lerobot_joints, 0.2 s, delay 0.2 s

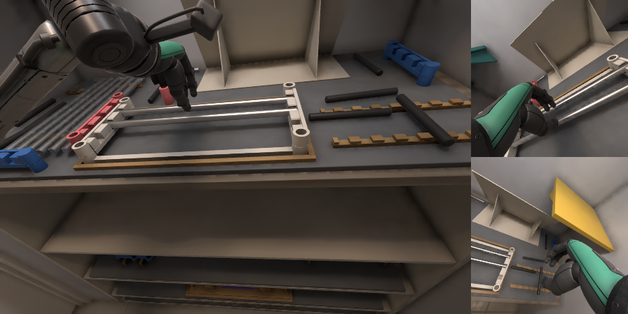R joints 155 3 -79 47 -92 103 -136, 570 8 352, 0 0 -100, 100 0 0, 27, tips 15 26 124, 24 68 125, 6 68 125, -10 40 67, -21 39 59. L joints 88 68 -42 131 47 -98 65, 550 280 93, 29 9 -95, -89 -34 -30, 21, tips 14 -28 125, 25 -63 126, 6 -64 125, -10 -42 57, -22 -42 52. Torso joints 95. Base. Head 22 23. Camera 237 35 263, 67 35 -66, 36 -93 -13
{"right_j1.pos": 154.6, "right_j2.pos": 3.4, "right_j3.pos": -79.1, "right_j4.pos": 47.3, "right_j5.pos": -92.1, "right_j6.pos": 103.5, "right_j7.pos": -135.6, "right_grip.pos": 28, "right_thumb_x.pos": 15.2, "right_thumb_y.pos": 25.9, "right_thumb_z.pos": 124.1, "right_index_x.pos": 23.6, "right_index_y.pos": 67.5, "right_index_z.pos": 125.3, "right_middle_x.pos": 6.0, "right_middle_y.pos": 67.7, "right_middle_z.pos": 125.4, "right_ring_x.pos": -9.9, "right_ring_y.pos": 40.0, "right_ring_z.pos": 66.5, "right_little_x.pos": -21.0, "right_little_y.pos": 39.2, "right_little_z.pos": 59.5, "left_j1.pos": 87.5, "left_j2.pos": 68.3, "left_j3.pos": -42.0, "left_j4.pos": 130.9, "left_j5.pos": 47.4, "left_j6.pos": -98.4, "left_j7.pos": 65.3, "left_grip.pos": 22, "left_thumb_x.pos": 14.4, "left_thumb_y.pos": -27.8, "left_thumb_z.pos": 124.9, "left_index_x.pos": 24.5, "left_index_y.pos": -63.4, "left_index_z.pos": 125.9, "left_middle_x.pos": 5.9, "left_middle_y.pos": -64.0, "left_middle_z.pos": 125.4, "left_ring_x.pos": -10.5, "left_ring_y.pos": -42.3, "left_ring_z.pos": 56.7, "left_little_x.pos": -22.0, "left_little_y.pos": -41.5, "left_little_z.pos": 51.7, "t1.pos": 94.6, "forward.pos": 0.0, "left.pos": 0.0, "turn_left.pos": 0.0, "pan.pos": 22.3, "tilt.pos": 22.8}

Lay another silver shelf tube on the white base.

{"right_j1.pos": 154.2, "right_j2.pos": 3.7, "right_j3.pos": -79.2, "right_j4.pos": 48.0, "right_j5.pos": -92.1, "right_j6.pos": 103.3, "right_j7.pos": -135.3, "right_grip.pos": 28, "right_thumb_x.pos": 15.2, "right_thumb_y.pos": 25.5, "right_thumb_z.pos": 124.3, "right_index_x.pos": 23.6, "right_index_y.pos": 67.4, "right_index_z.pos": 125.5, "right_middle_x.pos": 6.0, "right_middle_y.pos": 67.9, "right_middle_z.pos": 125.5, "right_ring_x.pos": -9.8, "right_ring_y.pos": 40.2, "right_ring_z.pos": 66.0, "right_little_x.pos": -21.1, "right_little_y.pos": 39.2, "right_little_z.pos": 58.9, "left_j1.pos": 92.5, "left_j2.pos": 66.7, "left_j3.pos": -41.5, "left_j4.pos": 121.8, "left_j5.pos": 42.9, "left_j6.pos": -105.0, "left_j7.pos": 68.8, "left_grip.pos": 28, "left_thumb_x.pos": 15.4, "left_thumb_y.pos": -25.5, "left_thumb_z.pos": 124.9, "left_index_x.pos": 23.5, "left_index_y.pos": -67.5, "left_index_z.pos": 125.9, "left_middle_x.pos": 5.9, "left_middle_y.pos": -68.0, "left_middle_z.pos": 125.4, "left_ring_x.pos": -10.5, "left_ring_y.pos": -40.3, "left_ring_z.pos": 62.7, "left_little_x.pos": -21.1, "left_little_y.pos": -39.5, "left_little_z.pos": 56.7, "t1.pos": 96.1, "forward.pos": 0.0, "left.pos": 0.0, "turn_left.pos": 0.0, "pan.pos": 22.3, "tilt.pos": 22.8}
